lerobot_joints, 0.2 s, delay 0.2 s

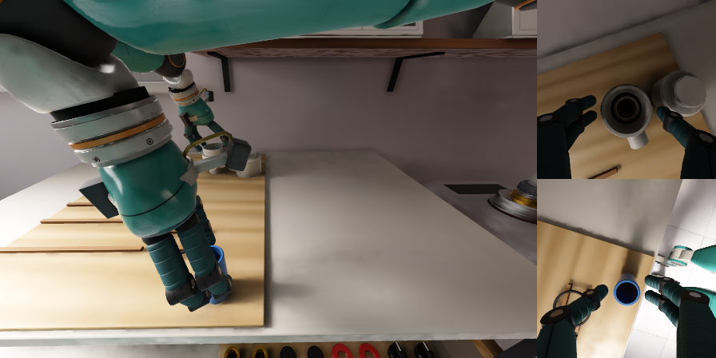R joints 94 13 -83 95 -101 94 81, 337 71 79, 7 -20 -98, -93 -36 0, 49, tips 0 -34 145, 12 33 147, -12 33 147. L joints 84 36 -69 50 -101 59 -82, 703 161 88, 38 -16 -91, -40 -92 -1, 82, tips 0 50 146, 12 -49 147, -12 -49 147. Torso joints 472. Base. Head 0 30. Camera 198 0 269, 87 0 -50, 0 -100 0
{"right_j1.pos": 94.4, "right_j2.pos": 12.7, "right_j3.pos": -82.7, "right_j4.pos": 95.1, "right_j5.pos": -100.7, "right_j6.pos": 93.9, "right_j7.pos": 81.2, "right_grip.pos": 39, "right_thumb_x.pos": 0.0, "right_thumb_y.pos": -33.9, "right_thumb_z.pos": 145.5, "right_index_x.pos": 11.5, "right_index_y.pos": 32.6, "right_index_z.pos": 146.7, "right_middle_x.pos": -11.5, "right_middle_y.pos": 32.7, "right_middle_z.pos": 146.6, "left_j1.pos": 83.6, "left_j2.pos": 36.4, "left_j3.pos": -68.6, "left_j4.pos": 50.2, "left_j5.pos": -101.1, "left_j6.pos": 59.1, "left_j7.pos": -82.2, "left_grip.pos": 65, "left_thumb_x.pos": 0.0, "left_thumb_y.pos": 50.4, "left_thumb_z.pos": 145.8, "left_index_x.pos": 11.5, "left_index_y.pos": -48.9, "left_index_z.pos": 146.5, "left_middle_x.pos": -11.5, "left_middle_y.pos": -49.0, "left_middle_z.pos": 146.7, "t1.pos": 472.5, "forward.pos": 0.0, "left.pos": 0.0, "turn_left.pos": 0.0, "pan.pos": 0.0, "tilt.pos": 29.9}

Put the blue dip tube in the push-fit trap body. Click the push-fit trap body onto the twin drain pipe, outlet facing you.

{"right_j1.pos": 94.4, "right_j2.pos": 12.7, "right_j3.pos": -82.7, "right_j4.pos": 95.2, "right_j5.pos": -100.6, "right_j6.pos": 93.9, "right_j7.pos": 81.2, "right_grip.pos": 31, "right_thumb_x.pos": 0.0, "right_thumb_y.pos": -28.9, "right_thumb_z.pos": 145.5, "right_index_x.pos": 11.5, "right_index_y.pos": 27.6, "right_index_z.pos": 146.7, "right_middle_x.pos": -11.5, "right_middle_y.pos": 27.7, "right_middle_z.pos": 146.6, "left_j1.pos": 83.6, "left_j2.pos": 36.5, "left_j3.pos": -68.7, "left_j4.pos": 50.4, "left_j5.pos": -101.2, "left_j6.pos": 59.0, "left_j7.pos": -82.0, "left_grip.pos": 57, "left_thumb_x.pos": 0.0, "left_thumb_y.pos": 45.4, "left_thumb_z.pos": 145.8, "left_index_x.pos": 11.5, "left_index_y.pos": -43.9, "left_index_z.pos": 146.5, "left_middle_x.pos": -11.5, "left_middle_y.pos": -44.0, "left_middle_z.pos": 146.7, "t1.pos": 472.5, "forward.pos": 0.0, "left.pos": -0.1, "turn_left.pos": 0.0, "pan.pos": 0.0, "tilt.pos": 29.9}
